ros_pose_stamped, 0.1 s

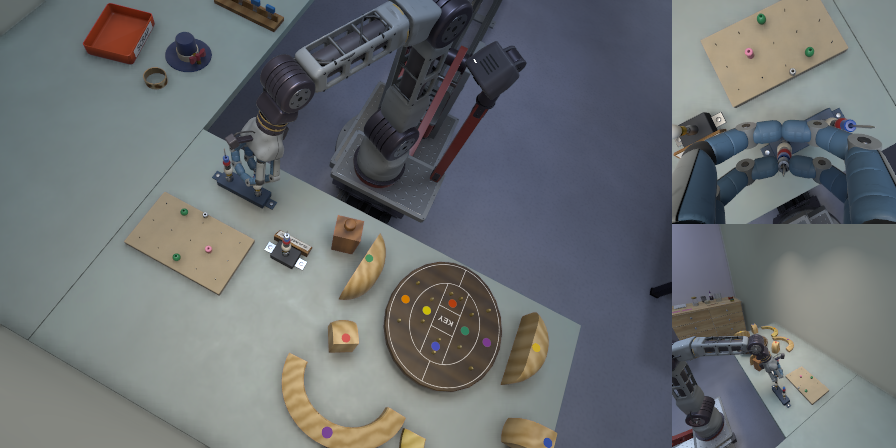R 723 -214 931, 35 -17 -92, -45 -89 0, 0, tips 18 -8 131, 18 5 131, -18 11 131, -18 -13 131. Base. Camera 1119 85 1781, -41 -8 -91, -45 89 12
pose: {position: {x: 0.7227, y: -0.2139, z: 0.9312}, orientation: {x: 0.954, y: -0.225, z: 0.194, w: 0.045}}
gripper: {position: 0.0000}
thumb: {thumb_x: 0.0184, thumb_y: -0.0077, thumb_z: 0.1307}
index: {index_x: 0.0184, index_y: 0.0054, index_z: 0.1305}
middle: {middle_x: -0.0184, middle_y: 0.0114, middle_z: 0.1310}
ring: {ring_x: -0.0184, ring_y: -0.0129, ring_z: 0.1310}
base: {forward: 0.0000, left: 0.0000, turn_left: 0.000}

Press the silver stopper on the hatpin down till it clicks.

pose: {position: {x: 0.7227, y: -0.2139, z: 0.9362}, orientation: {x: 0.954, y: -0.225, z: 0.194, w: 0.046}}
gripper: {position: 0.0005}
thumb: {thumb_x: 0.0184, thumb_y: -0.0062, thumb_z: 0.1304}
index: {index_x: 0.0184, index_y: 0.0031, index_z: 0.1294}
middle: {middle_x: -0.0184, middle_y: 0.0084, middle_z: 0.1299}
ring: {ring_x: -0.0184, ring_y: -0.0098, ring_z: 0.1299}
